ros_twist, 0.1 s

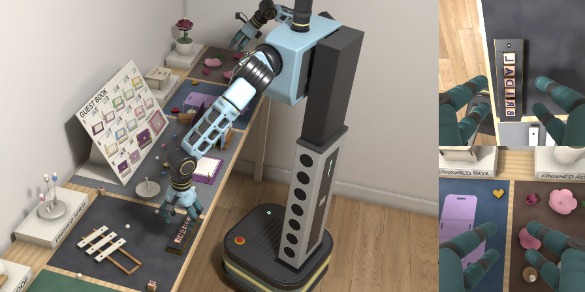R 453 -189 201, 52 25 -82, 42 -91 0, 33, tips 19 -24 131, 19 24 131, -19 24 131, -19 -24 131. L -9 688 85, 0 0 -100, 95 31 0, 53, tips 19 34 131, 19 -35 131, -19 -35 131, -19 34 131. Base. Camera -727 1485 1147, 48 -65 -59, -78 -62 4

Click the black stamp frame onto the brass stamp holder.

right_twist: {linear: {x: 0.000, y: 0.000, z: 0.000}, angular: {x: 0.00, y: 0.00, z: 0.00}}
right_gripper: {position: 0.032}
right_thumb: {thumb_x: 0.000, thumb_y: 0.000, thumb_z: 0.000}
right_index: {index_x: 0.000, index_y: 0.000, index_z: 0.000}
right_middle: {middle_x: 0.000, middle_y: 0.000, middle_z: 0.000}
right_ring: {ring_x: 0.000, ring_y: 0.000, ring_z: 0.000}
left_twist: {linear: {x: -0.011, y: 0.042, z: 0.101}, angular: {x: 0.00, y: 0.00, z: 0.00}}
left_gripper: {position: 0.052}
left_thumb: {thumb_x: 0.000, thumb_y: 0.000, thumb_z: 0.000}
left_index: {index_x: 0.000, index_y: 0.000, index_z: 0.000}
left_middle: {middle_x: 0.000, middle_y: 0.000, middle_z: 0.000}
left_ring: {ring_x: 0.000, ring_y: 0.000, ring_z: 0.000}
cmd_vel: {linear: {x: 0.000, y: 0.000}, angular: {z: 0.00}}
